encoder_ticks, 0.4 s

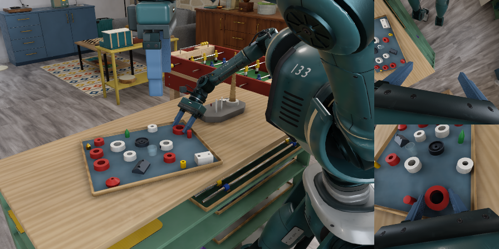R joints 19 87 -57 84 -27 38 -98, 409 -471 24, 49 50 -71, 72 -69 1, 55. L joints 148 35 -115 96 -44 98 -126, 383 163 452, 0 0 -100, 0 100 0, 110. Torso joints 428. Base. Camera 308 679 622, 6 -89 -45, -100 -6 -1
2270,3037,1398,3002,1742,2477,938,55,3731,2447,740,3140,1547,3166,611,110,428,0,0,2048

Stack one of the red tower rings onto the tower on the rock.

2288,3121,1422,3074,1734,2496,1004,45,3731,2447,740,3140,1547,3166,611,110,428,0,0,2048
